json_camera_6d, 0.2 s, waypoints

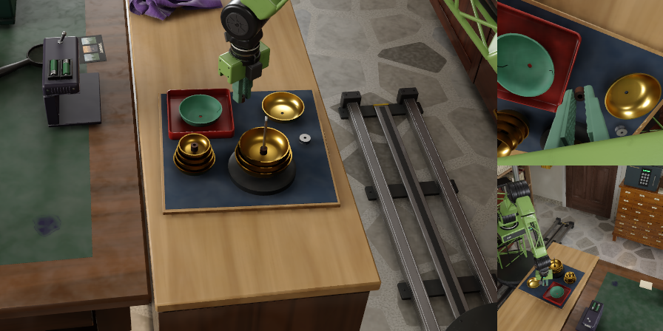R -16 -152 1912, -6 69 72, 77 -42 47, 15. Camera 1332, 5 -69 -72
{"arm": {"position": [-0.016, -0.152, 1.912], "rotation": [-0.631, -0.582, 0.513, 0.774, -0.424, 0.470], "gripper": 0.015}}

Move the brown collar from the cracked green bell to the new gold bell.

{"arm": {"position": [0.034, -0.157, 1.920], "rotation": [-0.631, -0.578, 0.517, 0.774, -0.429, 0.465], "gripper": 0.011}}
